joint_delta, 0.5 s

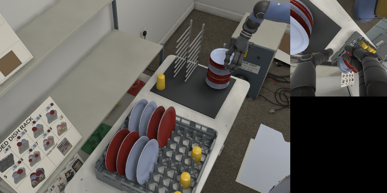R joints 108 46 -113 87 -64 38 -19, 838 -264 1057, -11 48 -87, -89 34 30, 32, tips 0 -28 177, 15 26 178, -15 26 178. Torso joints 720. Base. Camera -46 712 2219, 59 -30 -75, -47 -88 -1

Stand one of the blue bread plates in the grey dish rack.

R395618614541619470789500t500500500i500500500m500499500 T499 B500500500
